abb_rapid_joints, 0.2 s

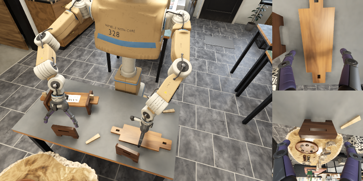R joints 68 22 -74 64 -61 -33 19, 565 -213 135, 42 5 -91, -12 99 0, 126, tips 0 -85 140, 0 84 141. L joints 67 14 -81 43 -72 -13 114, 465 211 58, 0 -9 -100, -100 2 0, 126, tips 0 74 146, 0 -73 147. Torso joints 618. Base. Camera 889 237 872, -67 -13 -73, -24 97 5
T_ROB_R: MoveAbsJ [67.6,22.3,-73.9,63.6,-61.1,-32.6,19.0], vmax, fine, tool0;
T_ROB_R: g_MoveTo 126.1;
T_ROB_R: Set_thumb [0.0,-84.6,139.8];
T_ROB_R: Set_index [0.0,83.9,141.0];
T_ROB_L: MoveAbsJ [66.7,14.0,-81.0,43.2,-72.4,-13.0,113.5], vmax, fine, tool0;
T_ROB_L: g_MoveTo 126.1;
T_ROB_L: Set_thumb [0.0,73.6,146.1];
T_ROB_L: Set_index [0.0,-72.9,146.7];
Set_torso [618.1];
Set_base [0.0,0.0,0.0];

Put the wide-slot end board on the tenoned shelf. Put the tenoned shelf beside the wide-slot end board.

T_ROB_R: MoveAbsJ [66.2,21.7,-74.9,61.9,-57.8,-32.4,17.2], vmax, fine, tool0;
T_ROB_R: Set_thumb [0.0,-84.5,139.8];
T_ROB_R: Set_index [0.0,84.2,140.9];
T_ROB_L: MoveAbsJ [65.7,12.0,-82.2,38.3,-69.8,-11.8,110.6], vmax, fine, tool0;
T_ROB_L: Set_thumb [0.0,74.5,146.1];
T_ROB_L: Set_index [0.0,-73.4,147.0];
